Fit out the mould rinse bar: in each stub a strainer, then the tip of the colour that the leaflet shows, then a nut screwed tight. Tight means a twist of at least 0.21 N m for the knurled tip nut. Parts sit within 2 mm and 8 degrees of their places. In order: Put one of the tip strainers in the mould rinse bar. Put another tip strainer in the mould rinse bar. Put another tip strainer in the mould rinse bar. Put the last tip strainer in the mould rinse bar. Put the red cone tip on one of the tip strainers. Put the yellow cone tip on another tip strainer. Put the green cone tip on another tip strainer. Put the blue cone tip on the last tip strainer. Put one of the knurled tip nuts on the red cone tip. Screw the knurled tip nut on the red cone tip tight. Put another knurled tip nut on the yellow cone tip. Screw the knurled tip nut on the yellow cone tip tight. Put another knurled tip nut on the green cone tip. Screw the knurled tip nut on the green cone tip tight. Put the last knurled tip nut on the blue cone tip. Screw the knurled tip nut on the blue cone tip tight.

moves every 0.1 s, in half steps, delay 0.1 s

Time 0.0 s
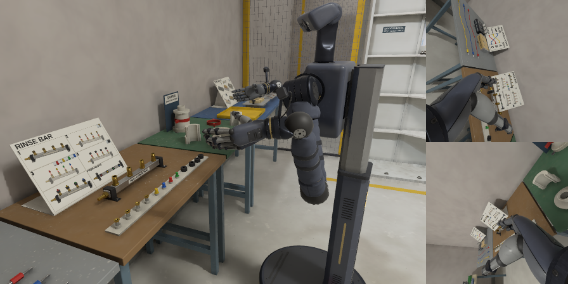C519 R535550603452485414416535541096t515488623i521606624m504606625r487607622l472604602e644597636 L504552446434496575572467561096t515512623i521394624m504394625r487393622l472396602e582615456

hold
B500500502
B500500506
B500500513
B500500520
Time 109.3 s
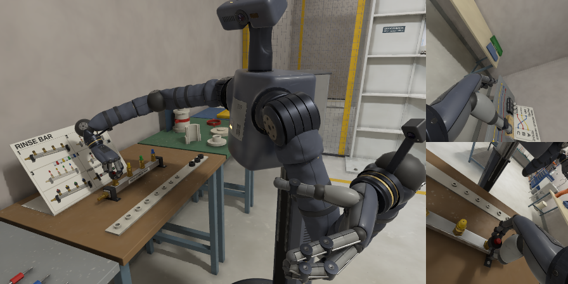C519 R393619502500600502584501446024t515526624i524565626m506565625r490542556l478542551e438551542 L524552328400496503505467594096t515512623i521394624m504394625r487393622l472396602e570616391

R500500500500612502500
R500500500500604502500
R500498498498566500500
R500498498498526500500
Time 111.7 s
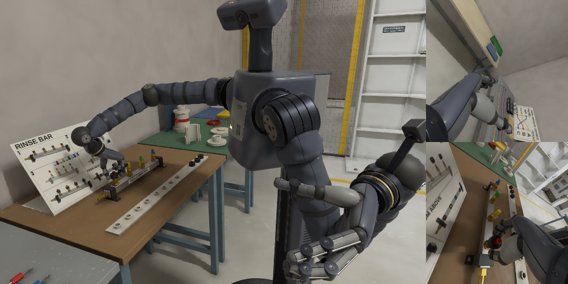C519 R393619503498600500559502581034t514522625i524572626m506571625r490540566l478540558e433542530 L524552328400496503504467594096t515512623i521394624m504394625r487393622l472396602e570616391

R500500502500396498500l500499501
R500500502500396498500
R500500500500396500500
R500500500500396500500
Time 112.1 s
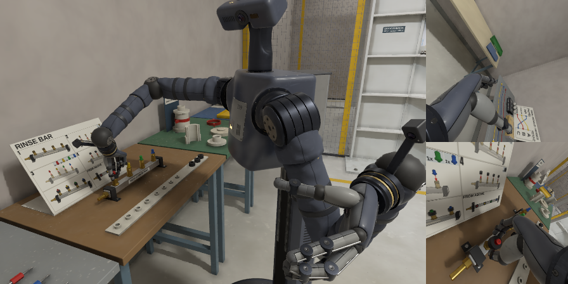C519 R392619503499600499485501599034t514522625i524572626m506571625r490540566l478539560e436536539 L524552328400496503505467594096t515512623i521394624m504394625r487393622l472396602e570616391

R500500500500396500500
R500500500500396500500
R500500500498396500500e551504583
R498500500498396500500e558518585
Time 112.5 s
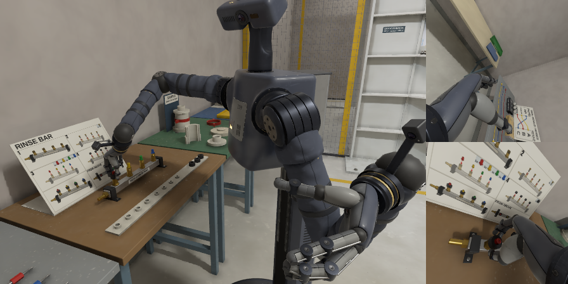C519 R392619503500600499420501560034t514522625i524572626m506571625r490540566l478539560e442532553 L524552328400496503505467594096t515512623i521394624m504394625r487393622l472396602e570616391

R498500502498396500500e562524580 Le500500498
R498498502498398502500
R497498503498412502500
R498502502498428500500
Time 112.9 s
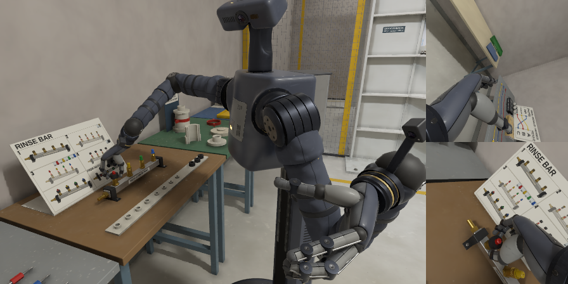C519 R393619502502600499401502488034t514522625i524572626m506571625r490540566l478539560e454535569 L525552328400496503505467594096t515512623i521394624m504394625r487393622l472396602e571616390

R498500500498436500500
R496498501498456502500
R496498501500482502500
R500500502
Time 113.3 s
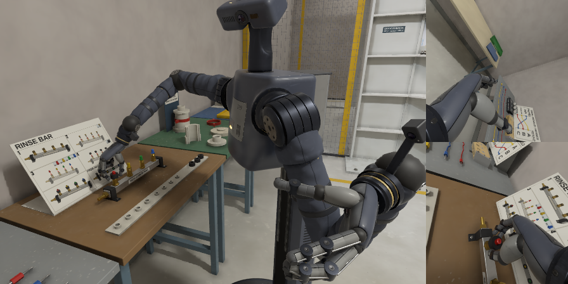C519 R392619502502600499416501445034t514522625i524572626m506571625r490540566l478539560e457533571 L524552328400496503504466594096t515512623i521394624m504394625r487393622l472396602e570616391

hold
Rt501503500i500497500m500499501
R500500500500502500500t501506500i500494500m500496501
R500500500500506500500i500494500m500495500e502510502
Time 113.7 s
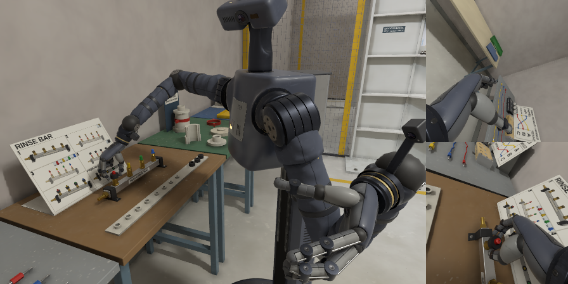C519 R392619503502600499417501444032t515523625i524570626m506570626r490540566l478539560e457533571 L524552328400496503504467594096t515512623i521394624m504394625r487393622l472396602e570616391

R500500500500508500500t500500499i500494500m500494500e506514508
R500500500500508500500m500494500e502514502
R500500498500508500500t500505499i499497499m500499499e500510500
R500500500500508500500t501515497i499495498m500496497r500500498l501500498
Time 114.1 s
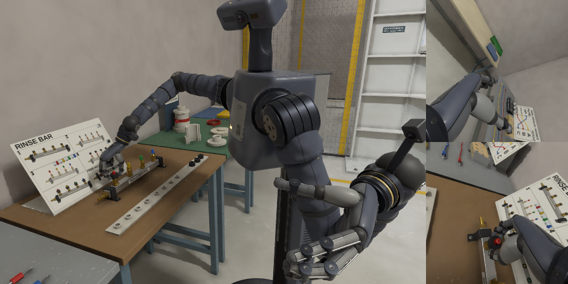C519 R392619502502600499414501449027t514523624i524565626m506565626r490540566l478539560e457535572 L524552328400496503504467594096t515512623i521394624m504394625r487393622l472396602e570616391

R502500500500522500500t503523495i498491497m499493496r500500497
R502500500500542500500t504525493i498489496m499490496r500500497l501501497
R500500500500570500500t503519495i499491497m500492497r500500497e488526489 Le500500502
R500500500500594500500t503517495i499490497m500492497r500500497l501501498
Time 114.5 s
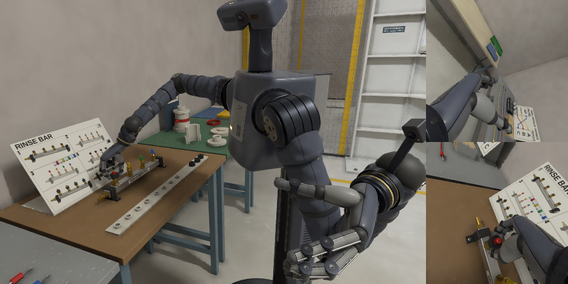C519 R392619503502600499405501469024t514526624i524566625m506565625r490540563l479540557e457537572 L525552328400496503504467594096t515512623i521394624m504394625r487393622l472396602e571616390

R500500500500608500500t503519495i498489497m500491497r500500497l500500498
R500500500500612500500t504522494i498488497m499490496r500500497l500500498
R500500500502614500500l500500498e438506420
R500500500502614500500t504522493r500501497l500501498
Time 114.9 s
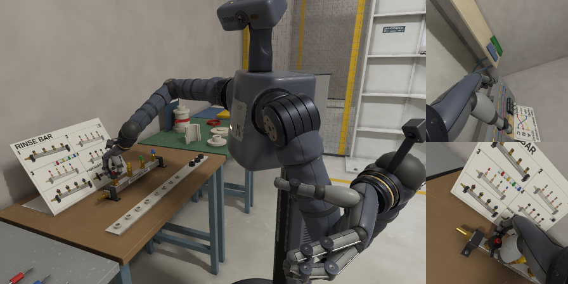C519 R392619503500600497411502545024t514526624i524565626m506565625r490540560l479540554e449542563 L525552328400496503504467594096t515512623i521394624m504394625r487393622l472396602e571616390

R500500500502612500500l500501498
R500500500500612498500
R500500500500612498500
R502500500500612498500i498488496r500501499l500501499e469500427
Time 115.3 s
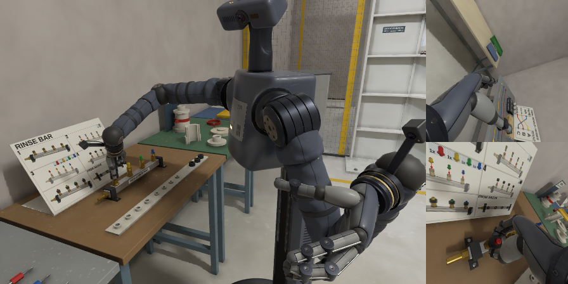C519 R393619503498600498472501596024t514526624i524565626m506565625r490541557l478541552e439545547 L525552328400496503504466594096t515512623i521394624m504394625r487393622l472396602e570616391

R502500500500612498500e471478428 Le500500500
R500498500500614498500e478476433
R500498498500614500500r500501499 Le497498503
R500498498500612500500
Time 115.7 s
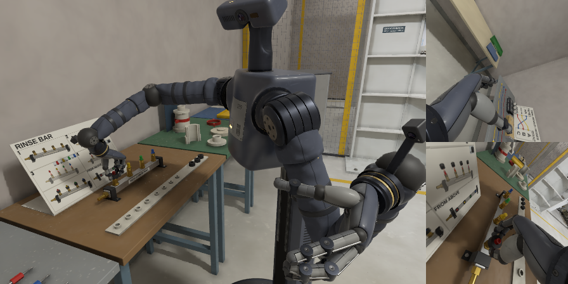C519 R393620503498600500552501585024t515526624i524565626m506565625r490542556l478542551e434543533 L524552327400496503504467594096t515512623i521394624m504394625r487393622l472396602e570616391

R500498498500610500500
R500500500500610500500e502518498
R500500498500610500500
R500498500500612502500
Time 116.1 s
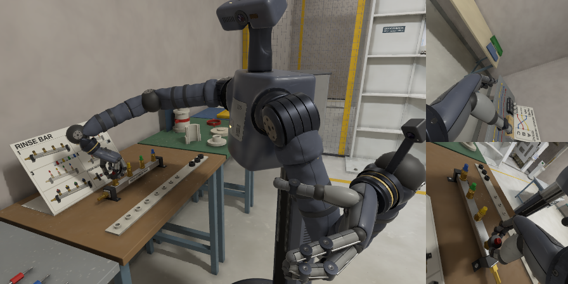C519 R393620503499600502598501520024t515526624i525565626m506565625r490543556l478542551e433548529 L524552328400496503504467594096t515512623i521394624m504394625r487393622l472396602e570616391

R500500500500612502500
R500500500500610500500
R500500500498610500500t501522494
R500500500500612502500
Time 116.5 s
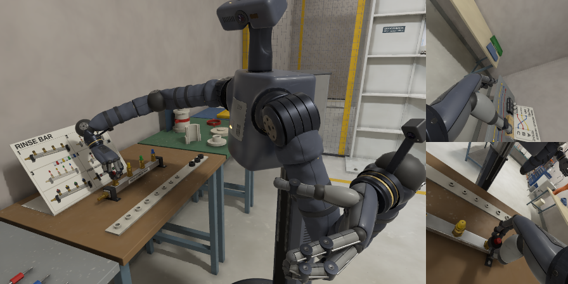C519 R392620502501600503582501442024t515526624i525565626m506565625r490543556l478542551e437551540 L524552328400496503505467594096t515512623i521394624m504394625r487393622l472396602e570616391

R500500500500612502500
R500500500500610502500
R500498498498578502500
R500498498498536502500
